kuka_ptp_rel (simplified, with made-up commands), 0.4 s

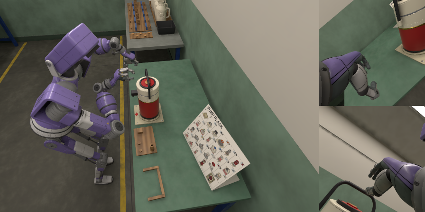R joints 68 4 -88 124 -75 -95 61, 409 101 401, 98 3 -18, 18 0 98, 30, tips 15 24 124, 24 69 126, 7 70 126, -10 40 66. L joints -7 64 42 118 74 -68 -1, 401 430 233, 1 0 -100, -98 18 -1, 28, tips 17 -17 106, 16 -76 108, 6 -44 74, -10 -40 66. Torso joints 428. Base. Camera 448 -817 1122, 10 66 -75, 99 -14 0

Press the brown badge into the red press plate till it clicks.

R: PTP_REL {A1 -1.14, A2 -1.14, A3 -1.74, A4 1.91, A5 -2.22, A6 -1.50, A7 -2.79}
R: GRIP(30.9)
L: PTP_REL {A1 -0.05, A2 -0.04, A3 -0.15, A4 -0.04, A5 -0.08, A6 0.11, A7 -0.04}
SET_torso({t1 0.8})
